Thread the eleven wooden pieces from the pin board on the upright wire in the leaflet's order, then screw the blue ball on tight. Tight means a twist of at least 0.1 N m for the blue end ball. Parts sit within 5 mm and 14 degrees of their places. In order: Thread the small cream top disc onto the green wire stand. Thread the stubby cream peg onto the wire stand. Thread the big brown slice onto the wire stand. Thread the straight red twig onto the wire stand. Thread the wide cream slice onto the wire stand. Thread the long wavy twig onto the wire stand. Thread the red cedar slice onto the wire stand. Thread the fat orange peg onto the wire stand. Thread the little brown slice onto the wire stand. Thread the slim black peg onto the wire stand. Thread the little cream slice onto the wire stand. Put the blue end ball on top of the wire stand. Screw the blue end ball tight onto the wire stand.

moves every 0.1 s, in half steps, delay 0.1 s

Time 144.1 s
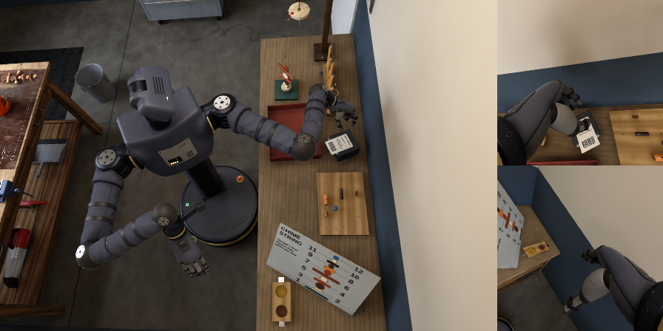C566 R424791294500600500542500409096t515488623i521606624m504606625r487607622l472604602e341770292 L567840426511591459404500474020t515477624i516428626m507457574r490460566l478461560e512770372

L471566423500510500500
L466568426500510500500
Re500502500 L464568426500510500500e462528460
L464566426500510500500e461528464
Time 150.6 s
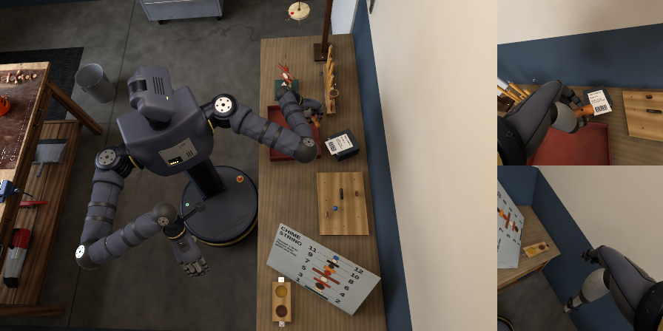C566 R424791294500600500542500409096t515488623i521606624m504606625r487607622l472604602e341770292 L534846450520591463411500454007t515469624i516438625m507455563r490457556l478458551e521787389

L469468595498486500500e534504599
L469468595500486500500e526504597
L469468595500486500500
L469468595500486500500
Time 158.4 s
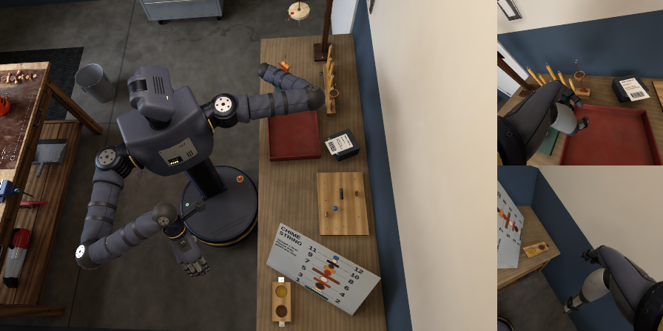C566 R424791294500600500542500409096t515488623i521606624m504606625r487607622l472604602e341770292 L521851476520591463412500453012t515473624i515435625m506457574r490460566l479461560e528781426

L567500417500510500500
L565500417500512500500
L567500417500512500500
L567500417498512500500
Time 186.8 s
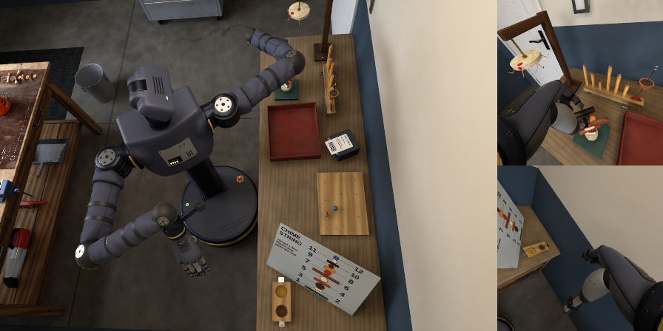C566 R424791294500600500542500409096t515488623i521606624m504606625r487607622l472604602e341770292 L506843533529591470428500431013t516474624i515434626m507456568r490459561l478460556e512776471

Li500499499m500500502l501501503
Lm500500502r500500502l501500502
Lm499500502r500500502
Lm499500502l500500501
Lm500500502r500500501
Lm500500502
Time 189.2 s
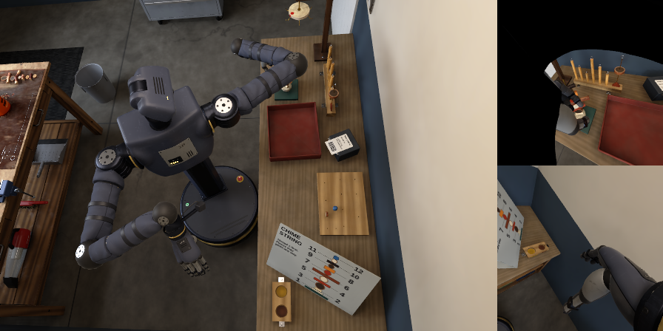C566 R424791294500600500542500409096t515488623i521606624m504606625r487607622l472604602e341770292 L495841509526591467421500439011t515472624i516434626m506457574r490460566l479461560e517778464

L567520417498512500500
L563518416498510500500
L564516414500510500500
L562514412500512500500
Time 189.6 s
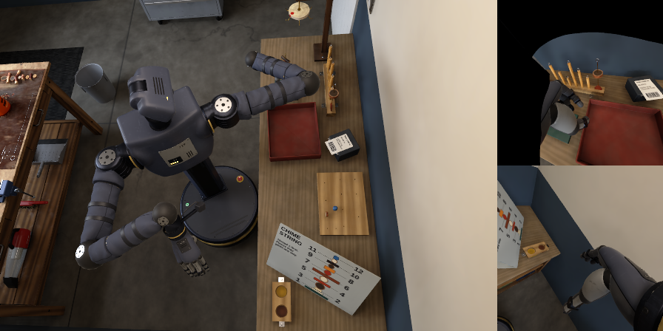C566 R424791294500600500542500409096t515488623i521606624m504606625r487607622l472604602e341770292 L509845490523591465416500446011t515472624i516434626m506457574r490460566l479461560e526780442

L558510411500512500500
L556508411500510500500
L557506409498510500500
L555506408498510500500
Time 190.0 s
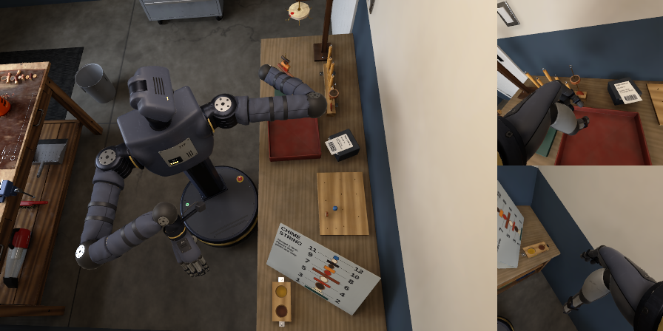C566 R424791294500600500542500409096t515488623i521606624m504606625r487607622l472604602e341770292 L522847470519591463412500453011t515472624i516434626m506457574r490460566l479461560e529779418

L555506408500510500500
L557506409500512500500
L556506411500512498500
L556506411500510498500
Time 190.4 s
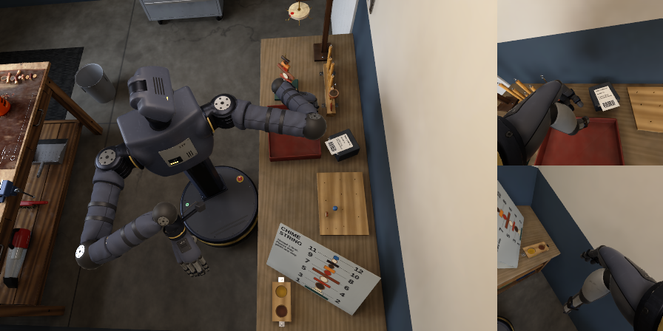C566 R424791294500600500542500409096t515488623i521606624m504606625r487607622l472604602e341770292 L535849449516591461408500461011t515472624i516434626m506457574r490460566l479461560e524774394

L555506408500510500500
L555508408500510500500
L553510408500512500500
L547514404500512500500e458478443
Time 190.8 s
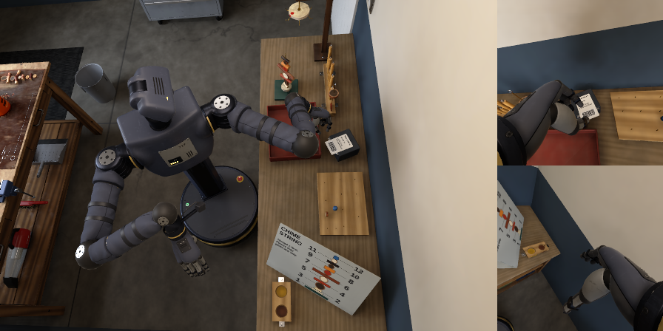C566 R424791294500600500542500409096t515488623i521606624m504606625r487607622l472604602e341770292 L547851429513591460405500469011t515472624i516434626m506457574r490460566l479461560e514769376

L540520403500510500500e457482447
L527528404500510500500e458494451
L515534403500512500500e458506453
L504542404500512498500e459512455
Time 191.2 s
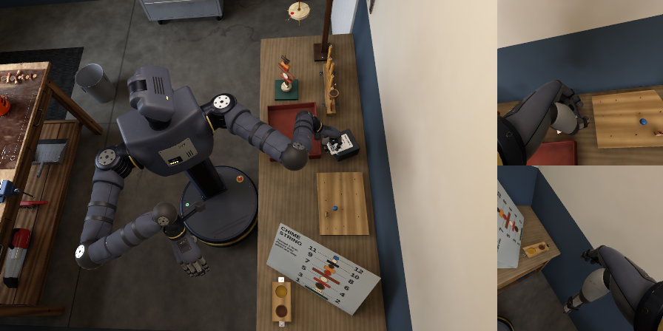C566 R424791294500600500542500409096t515488623i521606624m504606625r487607622l472604602e341770292 L553857407509591459403499477011t515472624i516434626m506457574r490460566l479461560e505767365

L494548406500512498500
L487552408500510500500
L480556411500510500500
L478556411500510500500
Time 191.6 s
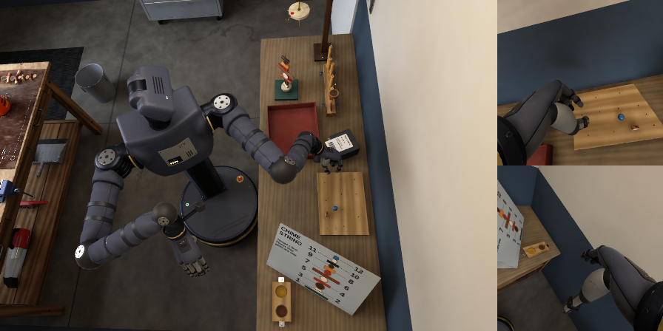C566 R424791294500600500542500409096t515488623i521606624m504606625r487607622l472604602e340770292 L550868386506591458401500485011t515472624i516434626m506457574r490460566l479461560e495773355

L480554411500512500500e458526469
Re502502500 L480554411500512500500e460526476
L482554413500510500500e460532478
L482554428500508500500e467536484
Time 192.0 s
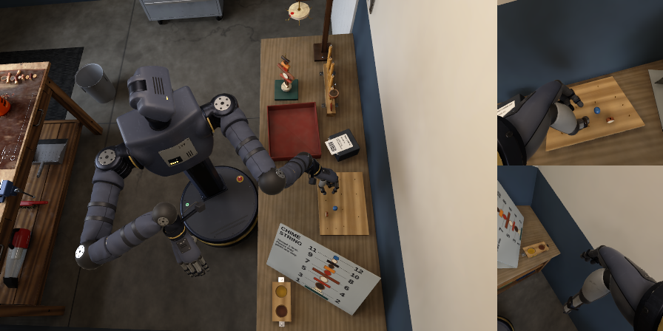C566 R424791294500600500542500409096t515488623i521606624m504606625r487607622l472604602e341770292 L546881366502591458400500494011t515472624i516434626m506457574r490460566l479461560e485779349

L486550445500508500500
L491540467
L495528485
L499518496
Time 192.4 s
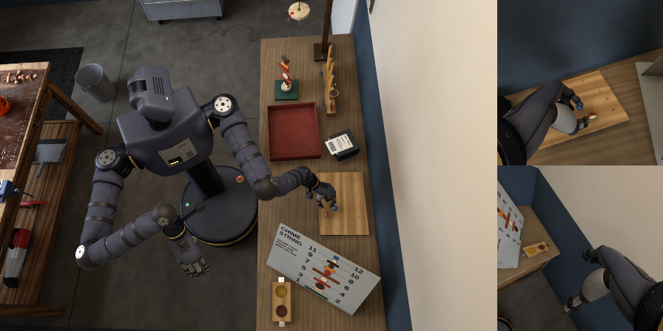C566 R424791294500600500542500409096t515488623i521606624m504606625r487607622l472604602e341770292 L543890358501591458400500497011t515472624i516434626m506457574r490460566l479461560e481787348

L500510500
L500504500
hold
L500500500
hold
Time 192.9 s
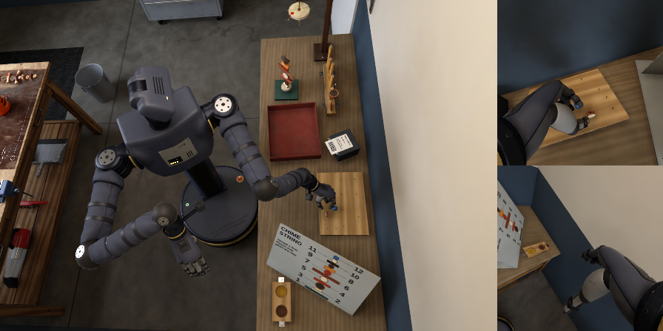C566 R424791294500600500542500409096t515488623i521606624m504606625r487607622l472604602e341770292 L543891358501591458400500497011t515472624i516434626m506457574r490460566l479461560e481788348

L500502500
L504516491
L507534481500498500500e501522504
L507542479e501528506
L508542485500498500500e500534508
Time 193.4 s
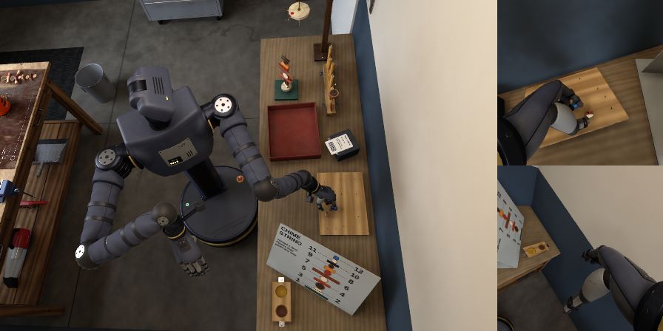C566 R424791294500600500542500409096t515488623i521606624m504606625r487607622l472604602e341770292 L544897355501591458400500497011t515472624i516434626m506457574r490460566l479461560e481792349

L504536491e500532508
L500530498e497524505
L500516500e499516504
L500504500e500508502
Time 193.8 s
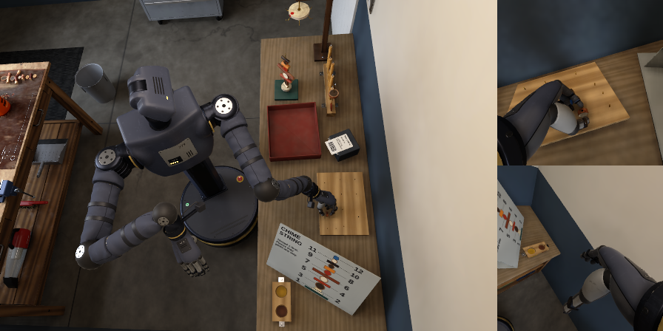C566 R424791294500600500542500409096t515488623i521606624m504606625r487607622l472604602e341770292 L545904353501591458400500496011t515472624i516434626m506457574r490460566l479461560e481798350

hold
Lt500496501i500505500
Li500506500
Lt500495500i500507500
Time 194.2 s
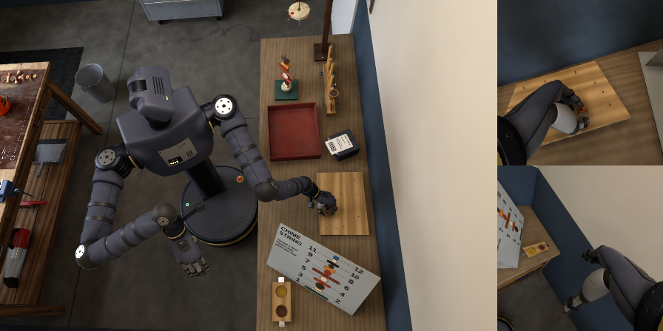C566 R424791294500600500542500409096t515488623i521606624m504606625r487607622l472604602e341770292 L545904353502591458400500496009t515470625i516437626m506457574r490460566l479461560e481798350

Lt500494500i501507500
L500500500t500494500i501507500
Lt500495500i501507500
Lt500495498i501506498m500500499
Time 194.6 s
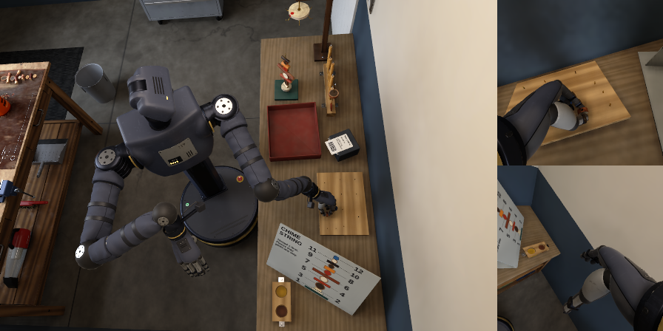C566 R424791294500600500542500409096t515488623i521606624m504606625r487607622l472604602e341770292 L545904353502591458400500496000t515465625i516443627m506457574r490460566l479461560e481798350

Lt501489496i502512495m500500497r500499498l500500498
Lt502482493i503517492r500500497l501500497
Lt502480492m500500497r500500497
Lm500500497r500500497l501499497
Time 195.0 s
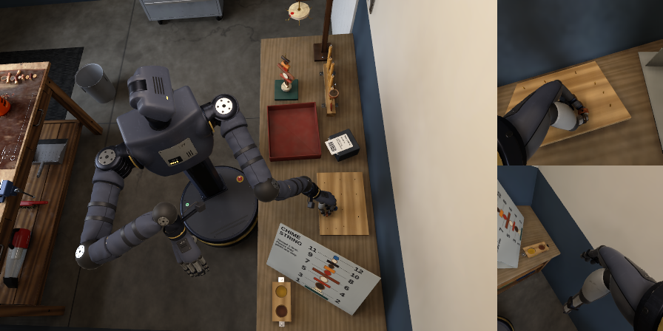C566 R424791294500600500542500409096t515488623i521606624m504606625r487607622l472604602e341770292 L545904353502591458400500496000t515465625i517446626m506457572r490460564l479461558e481798351

Lt502483494m500500497r500500497
Li502518492m500500497r500500497l500500498
Lm500500497r500500497l500500498
hold
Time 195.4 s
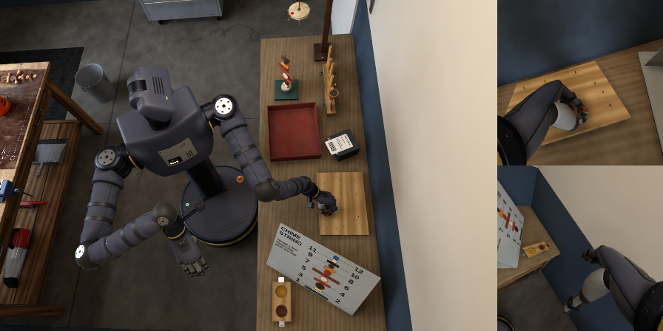C566 R424791294500600500542500409096t515488623i521606624m504606625r487607622l472604602e341770292 L545904353502591458400500496000t515464624i518445626m506457568r490460560l479460555e481798350

Lt504484494m500500497r500499497l500499498
hold
L500496500
L500486500m500499498r500499499l500499498
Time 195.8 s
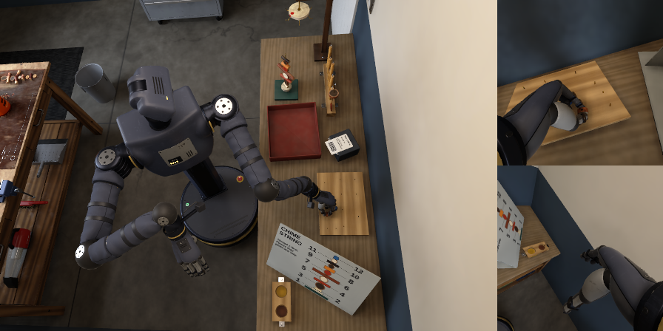C566 R424791294500600500542500409096t515488623i521606624m504606625r487607622l472604602e341770292 L545904353502591458400500496000t515464624i518445626m506457564r490459557l478459552e481798350

L500474502
L499456506e502458490
L499438514r499498499e508446492
L499430541500494500500e510442494
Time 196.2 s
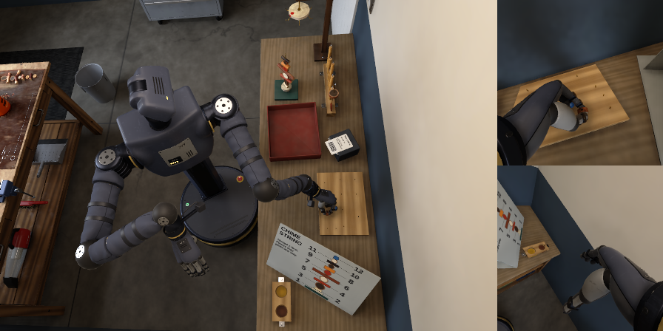C566 R424791294500600500542500409096t515488623i521606624m504606625r487607622l472604602e341770292 L545896354502591458400500496000t516464624i518445626m506456563r490458556l478458551e482790349

L498428567500488500500e513446499
L499434582500488500500e525452508
L498438588500488500500
L498440588500486500500
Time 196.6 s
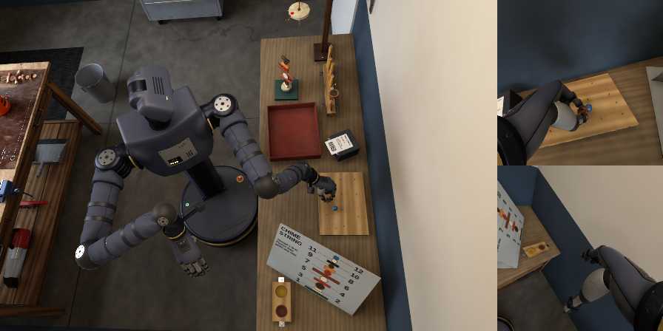C566 R424791294500600500542500409096t515488623i521606624m504606625r487607622l472604602e341770292 L545881369505591459401500488000t516464624i518445626m506456563r489457556l478458550e486779349

Re498500500 L498440588500486500500e534464520
L496442587498488500500
L496442587498488501500
L493446591500488502500e540474530
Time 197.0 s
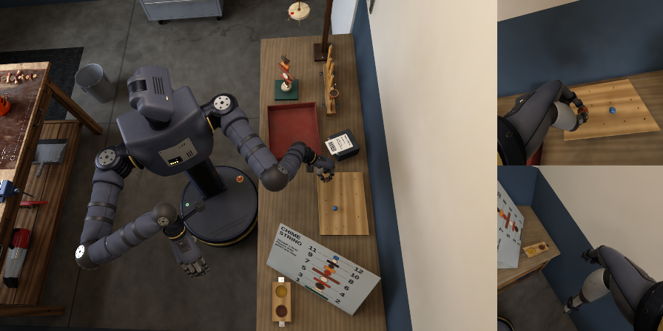C566 R424791294500600500542500409096t515488623i521606624m504606625r487607622l472604602e341770292 L544868389510591459403500477000t516464624i518445626m506456563r489457556l478458550e493772354

L490450592500488500500e544476533
L486454593500488500500e545488537
L484456595500486500500e547490544
L479462598500486500500t504483494m500499500e550500549
